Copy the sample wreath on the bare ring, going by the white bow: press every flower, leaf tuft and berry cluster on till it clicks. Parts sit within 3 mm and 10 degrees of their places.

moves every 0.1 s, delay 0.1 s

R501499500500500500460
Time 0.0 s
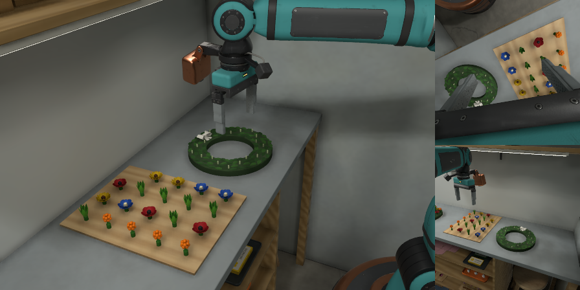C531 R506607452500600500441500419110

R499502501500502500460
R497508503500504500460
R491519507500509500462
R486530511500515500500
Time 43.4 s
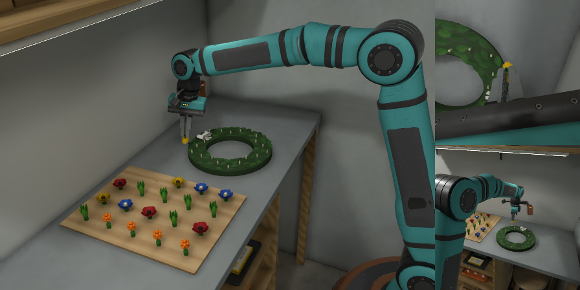C531 R466657530488599501402488514006

R486499523524512490500
R487500522523512490500
R487502522523511489500
R489503521523511488500
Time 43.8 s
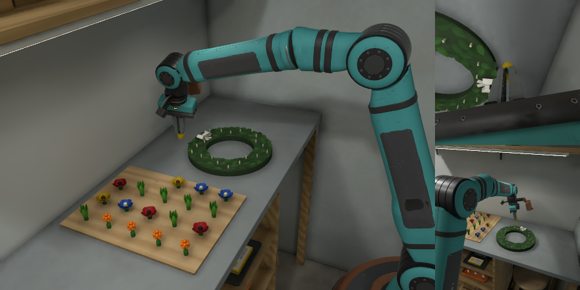C531 R462657536499596527403492524006

R490507519522511488500
R494511515522511487500
R498514510521511487500
R502515506520511487500
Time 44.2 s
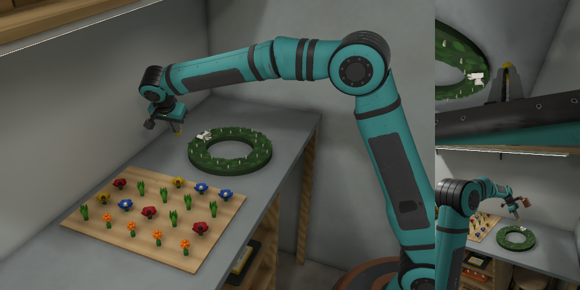C531 R458659542514587548406496534006

R503516504518510488500
R503517502513507491500
R503518502
R502516501
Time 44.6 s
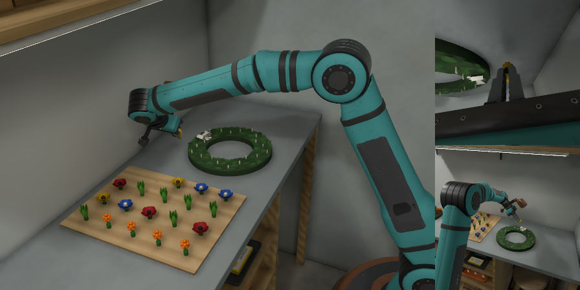C531 R458664544529573562410499543006

R501514500
R500513498
R499512496
hold
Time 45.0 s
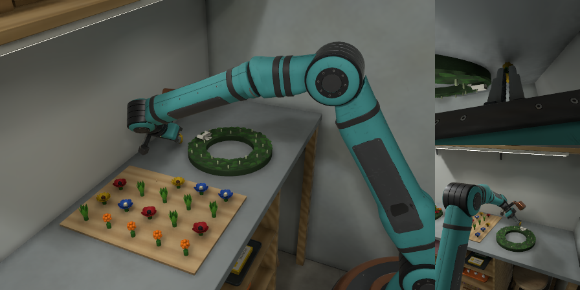C531 R458669544531570564410500544007

R500508497499500500509
hold
hold
hold
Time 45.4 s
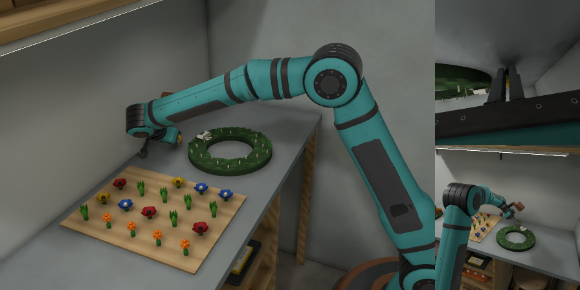C531 R457671543531570564410500544007

hold
hold
hold
R501500500499500500523
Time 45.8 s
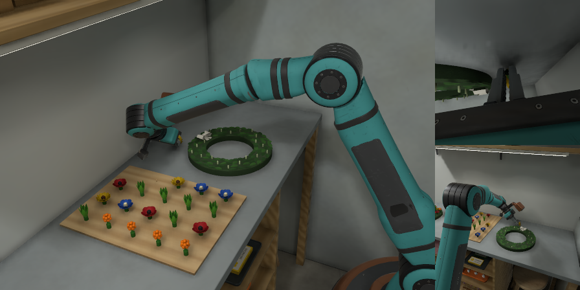C531 R458671543531570564410500544007

R500498498
R499495496
R498489493499500501500
R498483493498500502500
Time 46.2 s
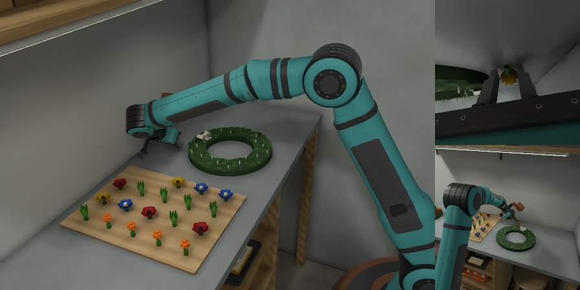C531 R457671542531570564410500544030

R497479493495500503522
R498480495490500506500
R499483496484500509500
R500486498480500511500
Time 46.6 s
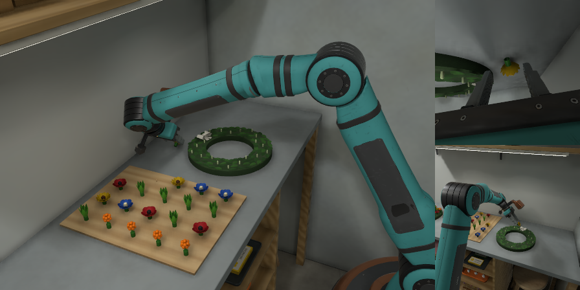C531 R456666540529575559410500544052

R500488498478500512500
R500489499478500513500
R501489500478500513500
R502489501478500513500
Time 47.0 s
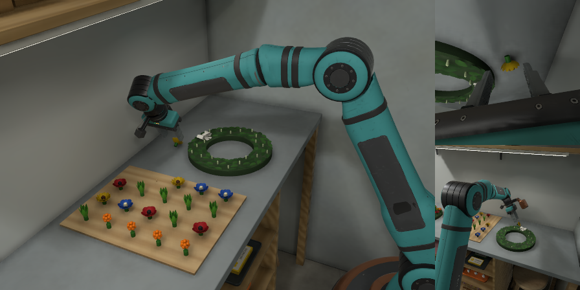C531 R456663539521588542410501544052

R502489502478500513500
R503491503477500513500
R503493504477500513500
R504494505477500513500
